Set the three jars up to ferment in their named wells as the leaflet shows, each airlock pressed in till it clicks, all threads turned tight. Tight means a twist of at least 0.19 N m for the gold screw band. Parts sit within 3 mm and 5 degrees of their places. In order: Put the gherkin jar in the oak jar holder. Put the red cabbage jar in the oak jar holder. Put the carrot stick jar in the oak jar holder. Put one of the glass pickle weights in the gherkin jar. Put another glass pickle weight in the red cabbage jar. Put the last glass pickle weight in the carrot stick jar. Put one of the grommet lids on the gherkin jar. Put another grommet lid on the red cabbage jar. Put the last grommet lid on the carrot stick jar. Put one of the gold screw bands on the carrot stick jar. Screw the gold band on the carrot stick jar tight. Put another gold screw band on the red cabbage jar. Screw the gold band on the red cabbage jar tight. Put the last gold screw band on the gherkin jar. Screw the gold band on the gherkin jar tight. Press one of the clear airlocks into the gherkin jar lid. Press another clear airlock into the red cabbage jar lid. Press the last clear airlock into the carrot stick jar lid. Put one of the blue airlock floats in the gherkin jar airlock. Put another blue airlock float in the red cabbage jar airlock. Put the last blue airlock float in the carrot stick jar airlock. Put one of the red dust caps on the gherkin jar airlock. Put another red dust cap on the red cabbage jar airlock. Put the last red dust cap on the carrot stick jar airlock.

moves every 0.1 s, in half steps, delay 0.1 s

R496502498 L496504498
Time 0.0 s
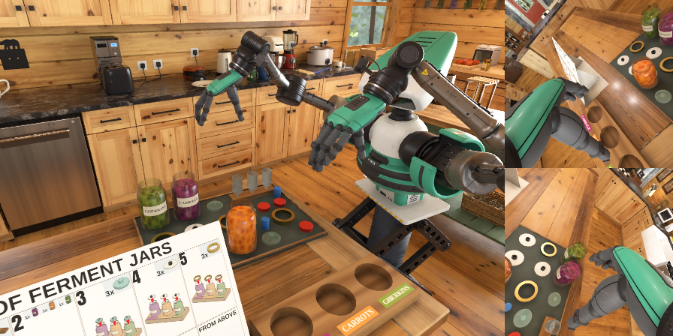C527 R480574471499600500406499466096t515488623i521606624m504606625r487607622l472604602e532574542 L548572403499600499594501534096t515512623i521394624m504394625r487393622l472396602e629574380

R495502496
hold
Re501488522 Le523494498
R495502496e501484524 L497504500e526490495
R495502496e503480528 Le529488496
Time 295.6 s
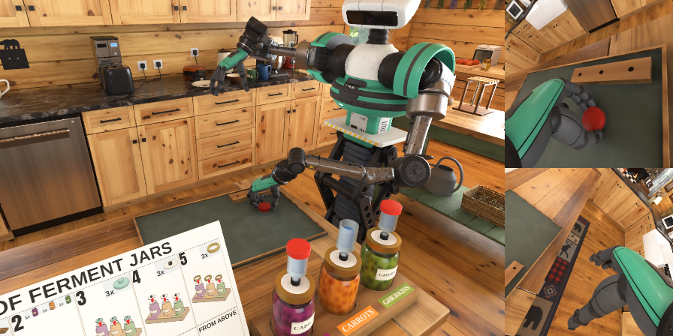C527 R484569532500600500412500453096t515488623i521606624m504606625r487607622l472604602e507547622 L512651476500600500590500457038t514483625i524430626m506430625r490460566l479461560e613612459

L496490495503498500500r500500497
L497470492503494500500i499509498m499508497r500500497l501499498
L502448479500490500500m499509497l501500498
L509434461499484498500r500500497l500500498
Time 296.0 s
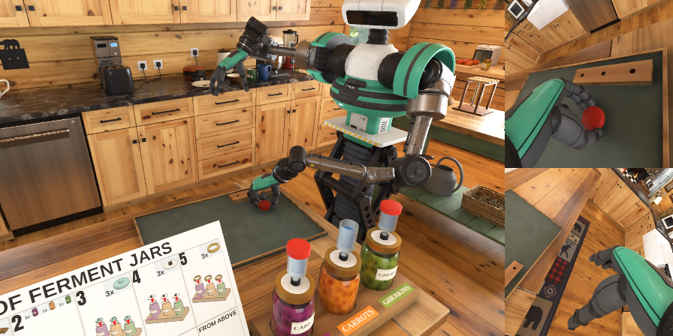C527 R484569532500600500412500453096t515488623i521606624m504606625r487607622l472604602e507547622 L513647475500600501592500460035t515480624i524430625m506430625r490460562l479460556e613612457

L516426441500480500500
L521428427500476500500t501482496r500499497l500500498
L526432417500476500500
L526436414500476497500r500499498l500499498
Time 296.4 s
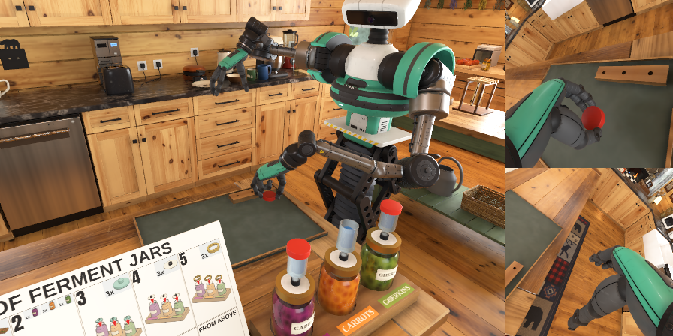C527 R484569532500600500412500453096t515488623i521606624m504606625r487607622l472604602e507547622 L517633465499600500596501472035t515480624i524430625m506430625r490460559l479460554e616609453

L527438411500476497500
L527442408499476498500
L529444407500476500500t500483496r499499499l500499499
L530446406500476500500
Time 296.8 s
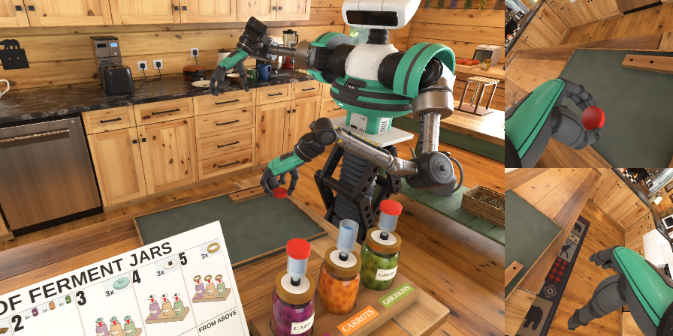C527 R484569532500600500412500453096t515488623i521606624m504606625r487607622l472604602e507547622 L524618445500600500600500491035t515480624i524430625m506430625r490459557l478459552e622604444

L530446406502476499500
L529450404500476497500
L528450403499476498500
L529452402499476498500
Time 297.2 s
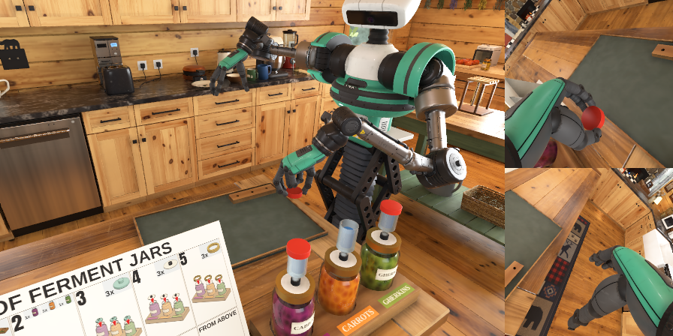C527 R484569532500600500412500453096t515488623i521606624m504606625r487607622l472604602e507547622 L530608429500600501600500506035t514480624i524430625m506430625r490458556l478459551e624599440

L529454402500476500500
L529454402500476500500
L530456399500476500500e523474481
L530458399500474500500
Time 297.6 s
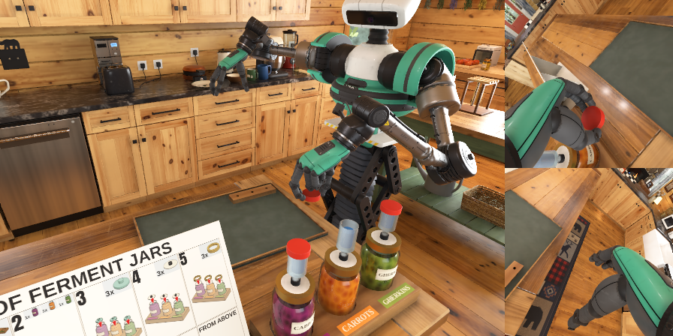C527 R484569532500600500412500453096t515488623i521606624m504606625r487607622l472604602e507547622 L538596407500600500597500525035t514480624i524430625m506430625r490458556l478459551e626591434

L530460399500474500500
L531462400499476498500
L529472407499478498500
L522482419500482500500
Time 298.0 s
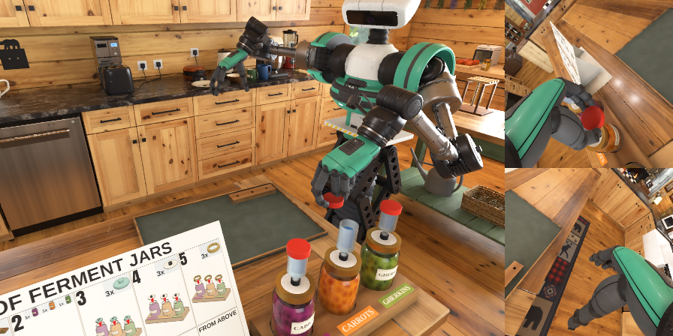C527 R484569532500600500412500453096t515488623i521606624m504606625r487607622l472604602e507547622 L545588389500600501592500540035t514480624i524430625m506430625r490458556l478459551e625586430

L515498442498488501500
L507512465498492501500
L500514483
hold
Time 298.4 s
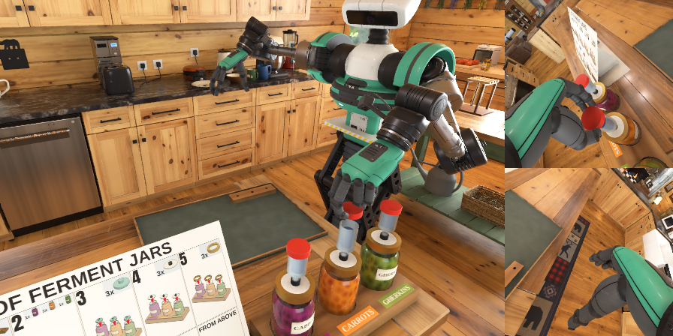C527 R484569532500600500412500453096t515488623i521606624m504606625r487607622l472604602e507547622 L550587377500600500587500549035t514480624i524430625m506430625r490458556l478459551e625583429

L496504495
hold
hold
L494508499491500502500
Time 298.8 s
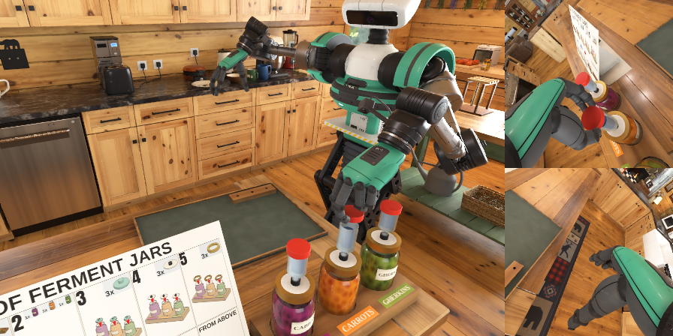C527 R484569532500600500412500453096t515488623i521606624m504606625r487607622l472604602e507547622 L550587377500600500587500549035t514480624i524430625m506430625r490458556l478459551e625583429

L495514506482500503500
L495520506484500505500
L497518502490500503500
L496512498496500501500
